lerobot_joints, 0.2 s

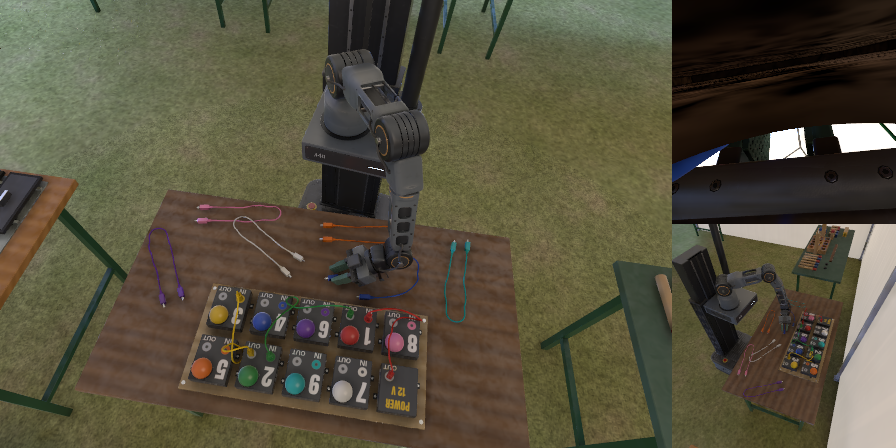R joints -34 71 95 -73 64 -15, 476 90 25, 36 -79 -50, 91 41 0, 27. Torso joints 563. Base. Camera 952 184 1058, -52 -12 -84, -27 96 3
{"j1.pos": -34.4, "j2.pos": 70.7, "j3.pos": 95.4, "j4.pos": -72.5, "j5.pos": 63.5, "j6.pos": -15.2, "grip.pos": 29, "t1.pos": 562.9, "forward.pos": 0.0, "left.pos": 0.0, "turn_left.pos": 0.0}

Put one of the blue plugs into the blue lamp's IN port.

{"j1.pos": -34.3, "j2.pos": 70.4, "j3.pos": 95.6, "j4.pos": -72.4, "j5.pos": 63.1, "j6.pos": -15.3, "grip.pos": 0, "t1.pos": 562.9, "forward.pos": 0.0, "left.pos": 0.0, "turn_left.pos": 0.0}
